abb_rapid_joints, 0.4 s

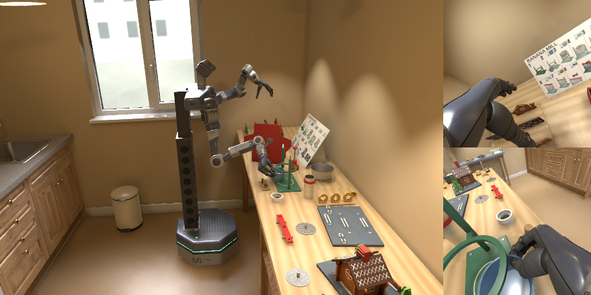R joints 61 22 -51 98 -31 -93 131, 451 -500 65, 61 -38 -70, -62 -77 -13, 0, tips 15 40 123, 24 51 125, 6 53 124, -10 43 56, -22 41 51. L joints 29 100 -45 95 64 -114 58, 498 128 409, 7 -6 -100, -99 -11 -6, 96, tips 15 12 123, 21 -106 124, 4 -106 125, -13 -107 122, -28 -104 102. Torso joints 610. Base. Camera 90 -2231 942, 3 93 -37, 100 -4 -4
T_ROB_R: MoveAbsJ [61.2,21.7,-50.7,98.1,-30.8,-93.0,130.5], vmax, fine, tool0;
T_ROB_R: g_MoveTo 0.0;
T_ROB_R: Set_thumb [15.5,40.0,123.3];
T_ROB_R: Set_index [23.7,51.0,124.6];
T_ROB_R: Set_middle [6.4,52.9,124.1];
T_ROB_R: Set_ring [-10.2,42.7,56.0];
T_ROB_R: Set_little [-21.8,41.4,51.0];
T_ROB_L: MoveAbsJ [29.2,100.3,-45.4,94.6,63.7,-114.4,58.4], vmax, fine, tool0;
T_ROB_L: g_MoveTo 96.0;
T_ROB_L: Set_thumb [15.0,12.0,123.1];
T_ROB_L: Set_index [21.1,-105.6,124.2];
T_ROB_L: Set_middle [4.0,-106.2,125.3];
T_ROB_L: Set_ring [-12.6,-106.9,121.5];
T_ROB_L: Set_little [-28.2,-104.4,102.2];
Set_torso [610.4];
Set_base [0.0,0.0,0.0];

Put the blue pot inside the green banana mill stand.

T_ROB_R: MoveAbsJ [61.1,21.8,-50.4,100.2,-30.8,-94.8,129.3], vmax, fine, tool0;
T_ROB_R: g_MoveTo 3.6;
T_ROB_R: Set_thumb [15.4,36.1,123.4];
T_ROB_R: Set_index [24.1,55.1,124.4];
T_ROB_R: Set_middle [6.6,57.1,124.2];
T_ROB_R: Set_ring [-10.5,42.2,55.6];
T_ROB_R: Set_little [-21.4,41.4,50.9];
Set_base [0.0,-0.2,0.0];
